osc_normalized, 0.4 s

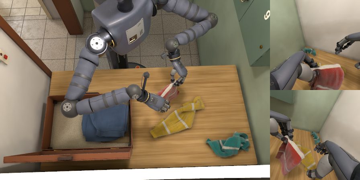R 463 -143 298, 0 28 -96, 93 36 11, 70, tips 15 4 124, 21 89 125, 4 89 125, -13 90 122, -27 88 109. L 445 -5 292, 19 -50 -84, -98 -14 -14, 3, tips 12 -34 124, 21 -50 126, 4 -54 128, -13 -44 121, -28 -49 109. Base. Camera 638 -463 1402, -27 23 -94, 68 73 -2

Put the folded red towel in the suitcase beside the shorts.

[-0.052, 0.164, -0.047, 0.015, 0.010, -0.023, -0.45, 0.000, 0.000, 0.000, 0.000, 0.000, 0.000, 0.000, 0.000, 0.000, 0.000, 0.000, 0.000, 0.000, 0.000, 0.000, 0.000, 0.000, 0.000, 0.000, 0.000, 0.000, 1.00, 0.000, 0.000, 0.000, 0.000, 0.000, 0.000, 0.000, 0.000, 0.000, 0.000, 0.000, 0.000, 0.000, 0.000, 0.000, 0.000, 0.000, 0.000]
